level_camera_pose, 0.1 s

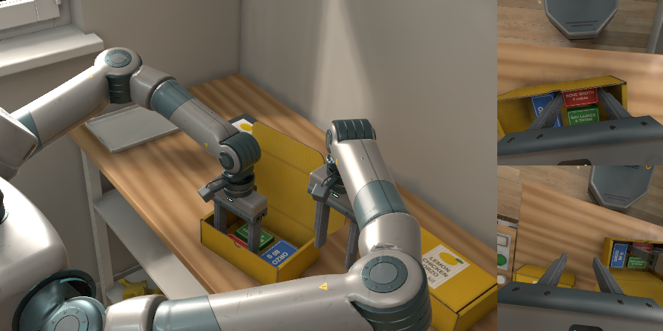R 194 873 926, 1 100 0, -69 0 72, 64. L 2 1018 1086, 0 100 0, -75 0 67, 83. Base. Camera 1034, 2 59 81, 100 -3 0
R548718482501600500431500572064 L501754521500600500425500567083 B500500500

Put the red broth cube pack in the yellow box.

R548718482497600500435498576061 L501754521500600500425500567093
